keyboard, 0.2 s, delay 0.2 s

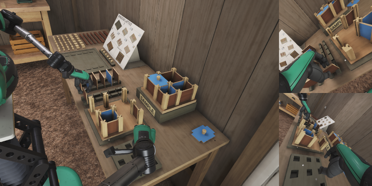R 34 591 458, 1 94 35, 1 -35 94, 19, tips 15 23 125, 15 71 125, 6 43 74, -10 41 66, -21 39 59. L -254 625 806, 0 100 0, -88 0 -47, 17, tips 15 -31 124, 24 -63 125, 7 -63 125, -10 -41 65, -21 -39 60. Base. Camera 703, 4 61 79, 100 -6 0

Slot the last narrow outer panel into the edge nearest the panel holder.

L> x6 thumb 1 -4 0 index 0 2 0 middle 0 5 0
